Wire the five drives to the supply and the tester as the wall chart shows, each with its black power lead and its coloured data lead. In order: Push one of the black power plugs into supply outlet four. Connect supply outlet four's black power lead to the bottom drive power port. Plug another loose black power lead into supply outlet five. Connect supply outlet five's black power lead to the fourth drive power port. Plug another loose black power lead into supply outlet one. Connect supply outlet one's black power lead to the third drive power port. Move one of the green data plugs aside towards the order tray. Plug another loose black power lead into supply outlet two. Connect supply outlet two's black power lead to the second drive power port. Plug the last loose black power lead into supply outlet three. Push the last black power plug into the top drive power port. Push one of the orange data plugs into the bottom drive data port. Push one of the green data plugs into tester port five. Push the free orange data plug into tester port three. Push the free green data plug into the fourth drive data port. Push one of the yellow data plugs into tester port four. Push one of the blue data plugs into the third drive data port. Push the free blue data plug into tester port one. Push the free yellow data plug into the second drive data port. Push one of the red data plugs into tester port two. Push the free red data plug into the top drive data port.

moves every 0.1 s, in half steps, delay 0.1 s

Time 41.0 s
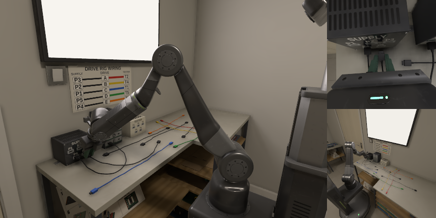C515 R414609446459587529558500582019e506500410

hold
R495498506
R487496511
R487498511
R489498509
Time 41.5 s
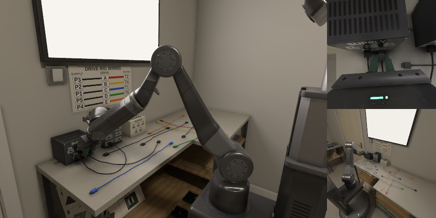C515 R412609448459587529558500582019e505500411

R489498509
R487498511
R483498514
R479498514
R485498511
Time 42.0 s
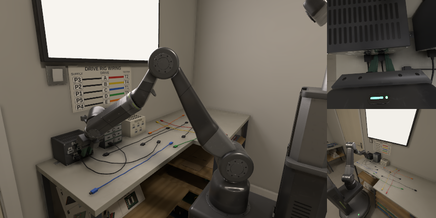C515 R410609450461588528558500582019e502502412

R487498509
R496498504
R504498498
R506498495
R506498497500500502500
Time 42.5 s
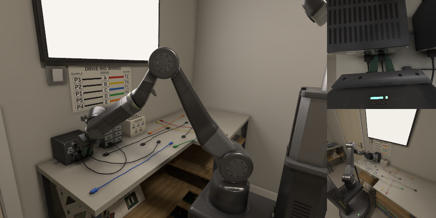C515 R410609450459587529558500582019e503502412

hold
hold
R506498497500500500510
hold
R506498497
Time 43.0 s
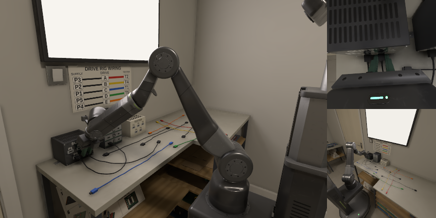C515 R410609450459586529558500582019e503501412

hold
hold
hold
R510490499
R524472498500504500500
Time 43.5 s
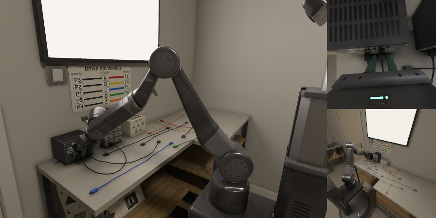C515 R411609449459587529558500582029e503501411

R547466508500512500500
R571476528500524500500
R591490548500534500500
R604496561500542500500
R610500567500544500500
